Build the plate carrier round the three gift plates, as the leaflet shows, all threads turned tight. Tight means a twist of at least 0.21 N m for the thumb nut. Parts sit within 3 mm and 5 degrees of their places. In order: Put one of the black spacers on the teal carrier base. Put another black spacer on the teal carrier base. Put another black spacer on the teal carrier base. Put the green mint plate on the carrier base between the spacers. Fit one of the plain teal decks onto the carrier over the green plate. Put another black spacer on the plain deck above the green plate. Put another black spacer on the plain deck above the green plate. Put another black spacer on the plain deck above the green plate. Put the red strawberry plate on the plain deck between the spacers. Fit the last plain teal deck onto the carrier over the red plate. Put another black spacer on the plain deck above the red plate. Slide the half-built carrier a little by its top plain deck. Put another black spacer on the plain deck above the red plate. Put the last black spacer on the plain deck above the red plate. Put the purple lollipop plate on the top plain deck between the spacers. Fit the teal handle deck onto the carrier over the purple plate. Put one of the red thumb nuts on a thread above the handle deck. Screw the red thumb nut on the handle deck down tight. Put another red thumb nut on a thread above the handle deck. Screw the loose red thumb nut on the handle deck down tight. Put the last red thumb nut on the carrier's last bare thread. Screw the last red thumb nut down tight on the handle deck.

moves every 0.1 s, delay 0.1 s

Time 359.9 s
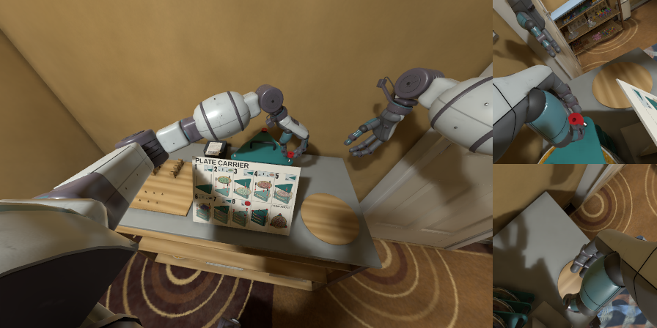C545 R605599376429570491570571504044t522526653i530590654m506590654e648546266 L548609379500600497400500502022t522465653i530423655m506422654e418581349 E522546

L500504497499500500500
L500505499
L500506500
L500505500e498499500
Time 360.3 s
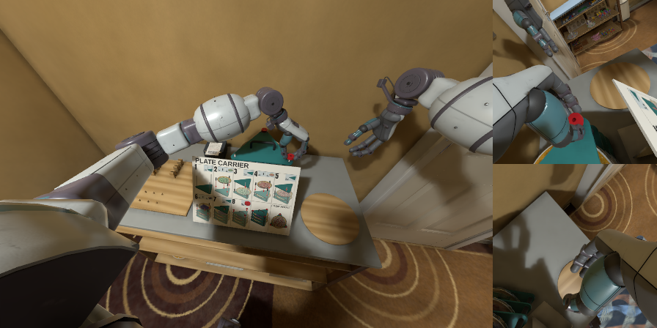C545 R605599376429570491570571505044t522526653i530590654m506590654e648546266 L548611378500600496400500502022t522465653i530423655m506422654e418582348 E522546

L500504500
L500503500
L500503500
hold
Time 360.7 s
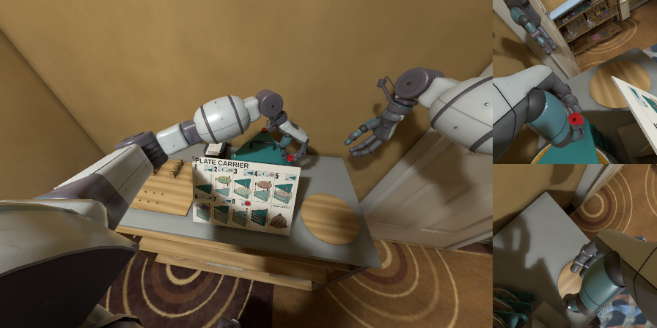C545 R605599376429570491570571505044t522526653i530590654m506590654e648546266 L548613377500600496400500502022t522465653i530423655m506422654e417582348 E522546

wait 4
Lt501492498i499505498m500502499
Lt500499500i500501500m500501500
Lt500501500i500499500m500499500
hold
